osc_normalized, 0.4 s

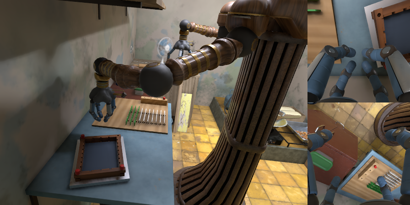R 372 -412 297, 0 0 -100, 0 100 0, 157, tips 0 -89 179, 89 0 179, 0 88 179, -88 0 179. L 687 309 120, 1 1 -100, -81 58 0, 27, tips 0 24 179, 23 0 179, 0 -23 179, -23 0 178. Base. Camera 262 1150 665, 17 -89 -43, -97 -22 8

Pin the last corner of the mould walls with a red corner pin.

[0.000, 0.000, 0.000, 0.000, 0.000, 0.000, -0.61, 0.000, 0.000, 0.000, 0.000, 0.000, 0.000, 0.000, 0.000, 0.000, 0.000, 0.000, 0.000, -0.305, -0.615, 0.002, 0.000, 0.000, 0.000, 0.72, 0.000, 0.000, 0.000, 0.000, 0.000, 0.000, 0.000, 0.000, 0.000, 0.000, 0.000, 0.000, 0.000, 0.000, 0.000]
